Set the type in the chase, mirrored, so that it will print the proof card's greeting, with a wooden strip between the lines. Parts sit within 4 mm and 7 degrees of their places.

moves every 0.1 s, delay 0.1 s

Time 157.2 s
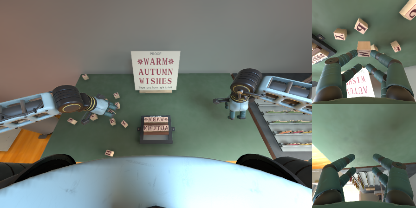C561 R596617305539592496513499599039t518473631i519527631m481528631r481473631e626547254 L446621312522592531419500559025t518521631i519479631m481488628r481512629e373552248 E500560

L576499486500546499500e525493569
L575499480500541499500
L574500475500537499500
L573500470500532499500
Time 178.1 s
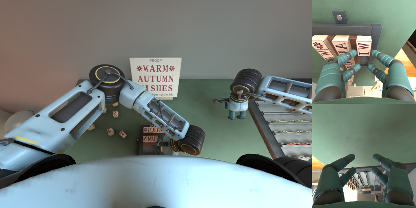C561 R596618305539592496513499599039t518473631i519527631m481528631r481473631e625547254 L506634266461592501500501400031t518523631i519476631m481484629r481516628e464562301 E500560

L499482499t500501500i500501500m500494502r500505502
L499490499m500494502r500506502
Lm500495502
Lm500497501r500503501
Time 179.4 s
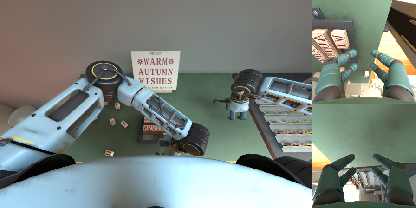C561 R595617304538592496513499599039t518473631i519527631m481528631r481473631e625547252 L506627265460592501500501400032t518524631i519476631m481477631r481524631e464559301 E500560

B463500500
B477500500
hold
hold
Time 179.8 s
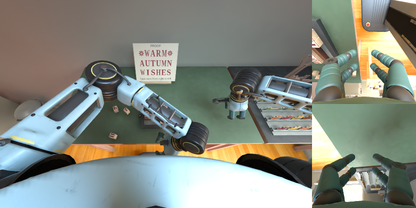C560 R596617305539592496513499599039t518473631i519527631m481528631r481473631e625547256 L506628267460592501500501400032t518524631i519476631m481477631r481524631e463560304 E500560

hold
hold
hold
hold
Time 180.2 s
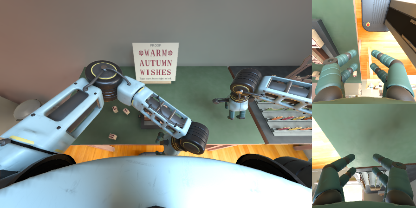C561 R596618304539592495513500599039t518473631i519527631m481528631r481473631e625547253 L506628265460592501500500400032t518524631i519476631m481477631r481524631e463559301 E500560

hold
hold
L489496511t500502500i500498500m500497500r500503500
L479492523500499500500t500504500i500496500m500495500r500504500
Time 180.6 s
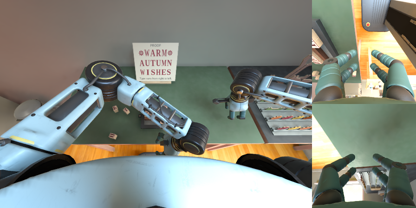C561 R596618305538592496513499599039t518473631i519527631m481528631r481473631e625547254 L506628266460592501500501400032t518524631i519476631m481477631r481524631e463559302 E500560

L466491537500498500500m500496500
L457493548500497500500
L451496556500496500500
L448498559500496500500
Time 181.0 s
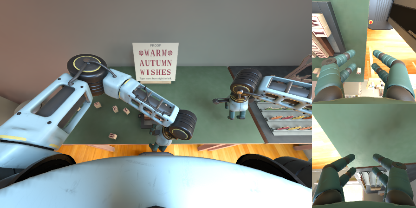C561 R595618305538592496513499599039t518473631i519527631m481528631r481473631e625547254 L497625277461592500502500400039t518528631i519473631m481473631r481527631e450556305 E500560

L447499560500496500500
L446499561501497501500
L446499562501497501500e449487490
L446499562501497501500e456488488
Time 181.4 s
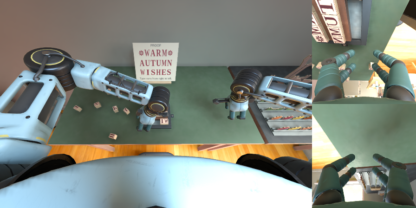C561 R596618304538592496513499599039t518473631i519527631m481528631r481473631e626547253 L480625297461592497506500400039t518528631i519472631m481473631r481527631e429552305 E500560

L446499562500496500500e462490487
L445500562500496500500e467492487
L445500562
L446500562501497501500
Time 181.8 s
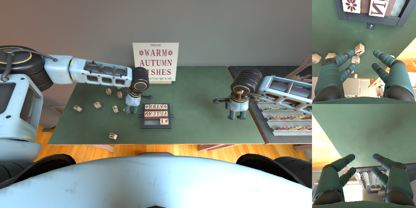C561 R596617304538592496513499599039t518473631i519527631m481528631r481473631e626547253 L463625318462592495511499401039t518528631i519472631m481473631r481527631e414548301 E500560

L448502559501497501500
L452505555501497501500
L459510546501498501500
L468513535501498501500
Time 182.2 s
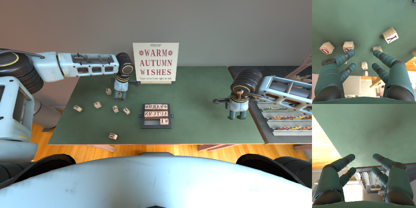C561 R596617304539592496513499599039t518473631i519527631m481528631r481473631e626547253 L446626339462592493515499401039t518528631i519472631m481473631r481527631e409548298 E500560

L480511521
hold
L497502503
hold
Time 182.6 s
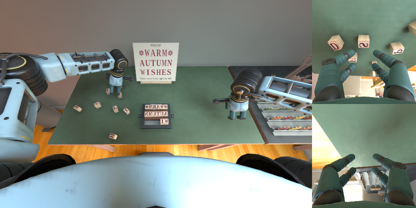C561 R596617304539592496513499599039t518473631i519527631m481528631r481473631e626547253 L437629348461592493517499401039t518528631i519472631m481473631r481527631e410551299 E500560

hold
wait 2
L501508498
L501516497e505505502
L501519497
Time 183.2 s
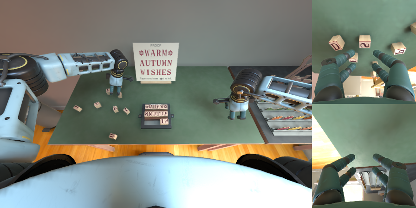C561 R596617304539592496513499599039t518473631i519527631m481528631r481473631e626547253 L437630348461592493516500401039t518528631i519472631m481473631r481527631e410551299 E500560

L500517498
L499511499
L499507499t500495500i500505500m500505500r500495500
hold
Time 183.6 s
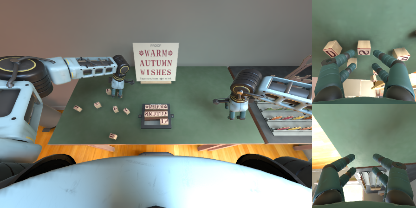C561 R596618304539592496513499599039t518473631i519527631m481528631r481473631e626547253 L438636348461592493516500401039t518528631i519472631m481473631r481527631e412554300 E500560

L500501499t500495500i500505500m500505500r500495500
Lt500495500i500505500m500505500r500495500
Lt500495500i500505500m500505500r500495500
Lt500497499i500505499m500505499r500495499
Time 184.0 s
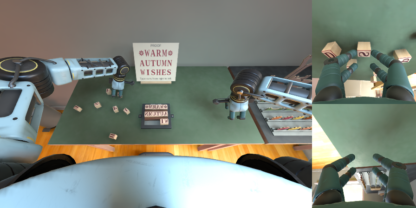C561 R596618304539592496513499599039t518473631i519527631m481528631r481473631e626547253 L438637348461592493516500401029t518522631i519477631m481478631r481522631e412554300 E500560

L499498499t500495498i500509497m500507497r500492497
L499492499m500506498
L499484499t500494498i500510497m500506498r500494498
L500474499t500494499
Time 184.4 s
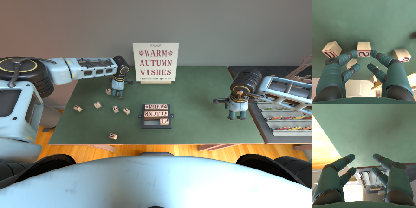C561 R596618304539592496513499599039t518473631i519527631m481528631r481473631e626547253 L438636348461592493516500401025t518521631i519479631m481484629r481515629e412554300 E500560

L501468498500501499500
L506468495500510499500m500501500
L513472490500521500500e493482496
L522479484500534500500e492483495
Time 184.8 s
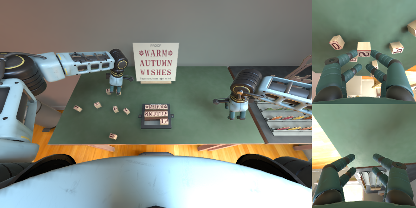C561 R596618304539592496513499599039t518473631i519527631m481528631r481473631e626547253 L438627348462592495513500401025t518521631i519479631m481488628r481512628e409550298 E500560

L529485480500544501500e493484495
L534492477500551500500e493488495
L537496476500555500500e495491496
L540498475500557500500e495493496
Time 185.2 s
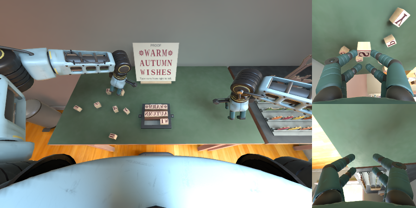C561 R596617304539592496513499599039t518473631i519527631m481528631r481473631e626547253 L447621342463592513467500406025t518521631i519479631m481488629r481512628e406544297 E500560

L541499473500557500500e497494497
L541500472500557500500e497495497
L541500472499557500500e496495497
L541500471499557500500e496496497
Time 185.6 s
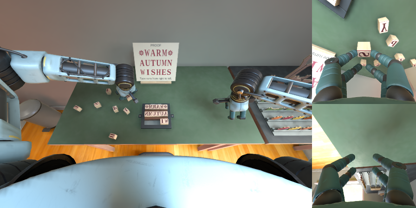C561 R596617304539592496513499599039t518473631i519527631m481528631r481473631e626547253 L461620334479592534415500447025t518521631i519479631m481488629r481512628e405541295 E500560

L542500471500557500500e497496498
L543499470500557499500e500495499
L543500468500557499500e501495500
L542500467499558499500e503494501
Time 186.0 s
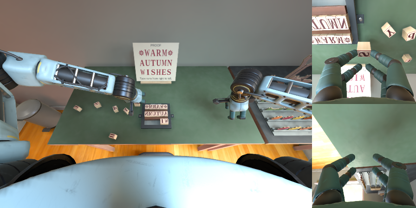C561 R596617305539592496513499599039t518473631i519527631m481528631r481473631e626547253 L476620325504592539401499511025t518521631i519479631m481488629r481512628e405540295 E500560

L541499467500558500500e509493504
L541499467500557500500
L540500466500557499500
L538503467499555499500
